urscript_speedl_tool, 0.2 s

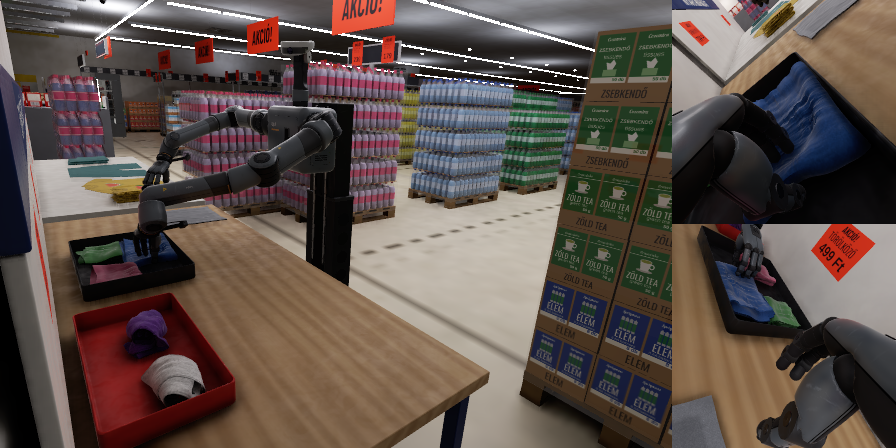R -739 385 1648, -2 99 -17, -13 -17 -98, 55, tips 17 11 124, 27 82 125, 6 82 125, -16 83 121. L -587 499 1205, -12 98 16, 61 20 -77, 34, tips 17 -22 124, 26 -72 125, 6 -73 125, -15 -72 121. Base. Camera 537, 1 29 96, 100 -4 0

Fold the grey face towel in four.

speedl(in_tool([0.000, 0.000, 0.000, 0.00, 0.00, 0.00]), a=5) # right
rq_move(109) # right
set_thumb([0.000, 0.000, 0.000]) # right
set_index([0.000, 0.000, 0.000]) # right
set_middle([0.000, 0.000, 0.000]) # right
set_ring([0.000, 0.000, 0.000]) # right
speedl(in_tool([0.001, 0.010, -0.025, 0.00, 0.00, 0.00]), a=5) # left
rq_move(147) # left
set_thumb([0.000, 0.004, 0.000]) # left
set_index([-0.004, -0.004, 0.000]) # left
set_middle([0.000, 0.000, 0.000]) # left
set_ring([0.004, 0.000, 0.000]) # left
set_base([0.000, 0.000, 0.00])
